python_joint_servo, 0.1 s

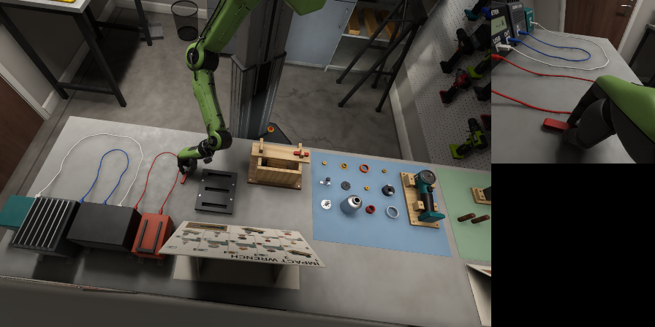R joints -11 39 73 -82 154, 254 -589 15, 24 -34 -91, -82 -57 0, 0, tips 16 35 125, 17 56 126, 6 44 66, -10 38 62. Torso joints 927. Base. Camera 716 -687 940, -36 31 -88, 54 84 7
arm.servo_j([-0.197, 0.674, 1.267, -1.425, 2.694])
arm.gripper.move(0.000)
arm.move_thumb(0.016, 0.035, 0.125)
arm.move_index(0.017, 0.056, 0.126)
arm.move_middle(0.006, 0.044, 0.066)
arm.move_ring(-0.010, 0.038, 0.062)
torso.move(0.927)
base.move(0.000, 0.000, 0.000)

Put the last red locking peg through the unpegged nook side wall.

arm.servo_j([-0.225, 0.688, 1.320, -1.448, 2.700])
arm.move_thumb(0.017, 0.048, 0.121)
arm.move_index(0.018, 0.042, 0.121)
